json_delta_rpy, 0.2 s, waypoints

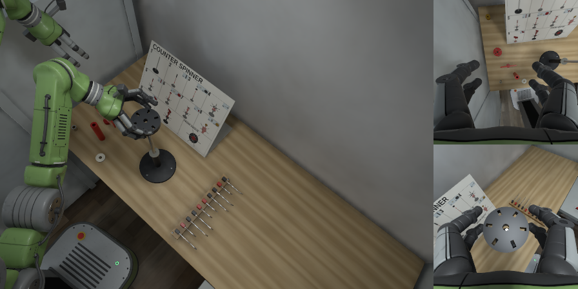R 576 -152 1205, 38 -66 -65, -86 -51 0, 79, tips 18 -48 147, 18 47 146, -18 49 146, -18 -49 146. L 623 179 1236, 33 -9 -94, -26 -97 0, 91, tips 18 53 147, 18 -54 147, -18 -54 146, -18 54 146. Base. Camera 299 -499 1938, 40 17 -90, 54 -84 8

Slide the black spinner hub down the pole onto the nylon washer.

{"right": {"position": {"x": -1.6, "y": 1.5, "z": -7.7}, "rotation": {"roll": 0.0, "pitch": 0.1, "yaw": -0.2}, "thumb": {"thumb_x": 0.0, "thumb_y": 0.2, "thumb_z": -0.2}, "index": {"index_x": 0.0, "index_y": 0.2, "index_z": 0.0}, "middle": {"middle_x": 0.0, "middle_y": -34.0, "middle_z": -5.0}, "ring": {"ring_x": 0.0, "ring_y": 36.0, "ring_z": -5.0}}, "left": {"position": {"x": 0.1, "y": -0.2, "z": 0.0}, "rotation": {"roll": 0.1, "pitch": 0.0, "yaw": 0.0}, "thumb": {"thumb_x": 0.0, "thumb_y": 0.2, "thumb_z": 0.0}, "index": {"index_x": 0.0, "index_y": -0.4, "index_z": 0.0}, "middle": {"middle_x": 0.0, "middle_y": 0.8, "middle_z": 0.5}, "ring": {"ring_x": 0.0, "ring_y": 0.2, "ring_z": 0.5}}, "base": {"forward": -0.2, "left": 0.0, "turn_left": 0.0}}
